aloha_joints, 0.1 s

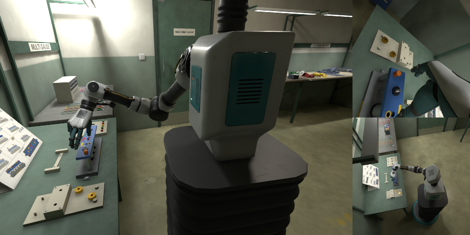R joints 21 39 96 70 -90 -69, 493 -352 159, 24 -6 -97, 25 97 0, 96, tips 16 -11 123, 23 105 124, 6 102 126, -10 40 66, -22 39 60. Torso joints 459. Base. Camera 198 423 555, -16 -91 -38, -98 18 0
[0.374, 0.673, 1.668, 1.230, -1.566, -1.210, 1.00, 0.016, -0.011, 0.123, 0.023, 0.105, 0.124, 0.006, 0.102, 0.126, -0.010, 0.040, 0.066, -0.022, 0.039, 0.060, 0.459, 0.000, 0.000, 0.000]

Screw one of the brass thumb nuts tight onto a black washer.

[0.374, 0.673, 1.668, 1.230, -1.566, -1.210, 1.00, 0.015, -0.012, 0.123, 0.024, 0.106, 0.125, 0.006, 0.106, 0.125, -0.010, 0.040, 0.066, -0.021, 0.039, 0.059, 0.459, 0.000, 0.000, 0.000]
